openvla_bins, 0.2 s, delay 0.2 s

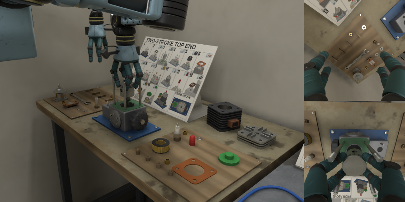R -85 -58 918, 0 94 35, -67 -26 70, 28, tips 19 -22 130, 19 22 130, -19 23 131, -19 -23 131. L -226 -191 1162, 1 94 34, -7 34 -94, 103, tips 19 60 131, 19 -60 131, -19 -60 131, -19 60 131. Base. Camera 412, 0 -94 -34

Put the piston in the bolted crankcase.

128 132 129 128 128 128 30 127 128 128 129 128 128 128 128 128 128 128 128 128 128 128 128 128 128 235 128 128 128 128 128 128 128 128 128 128 128 128 128 128 128
